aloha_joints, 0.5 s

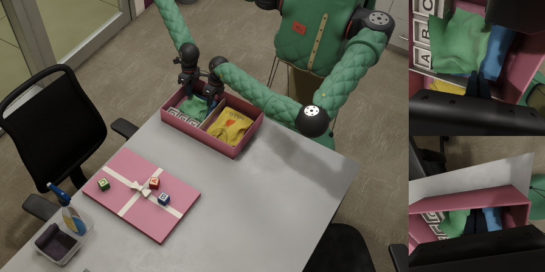R joints 78 82 -96 137 -111 70 146, 525 -374 815, 17 9 -98, -98 -3 -17, 2. L joints 87 3 -102 112 70 -79 25, 521 -260 815, 18 -9 -98, -98 -4 -18, 4. Torso joints 606. Base. Camera 1670 474 2324, -51 -34 -79, -56 83 1
[1.519, 0.053, -1.788, 1.959, 1.225, -1.370, 0.429, 0.03, 1.358, 1.428, -1.671, 2.384, -1.932, 1.215, 2.544, 0.02, 0.606, 0.000, 0.000, 0.000]

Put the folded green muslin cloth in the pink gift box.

[1.483, 0.053, -1.789, 1.976, 1.254, -1.358, 0.416, 0.06, 1.324, 1.446, -1.680, 2.413, -1.917, 1.232, 2.579, 0.00, 0.606, 0.000, 0.000, 0.000]
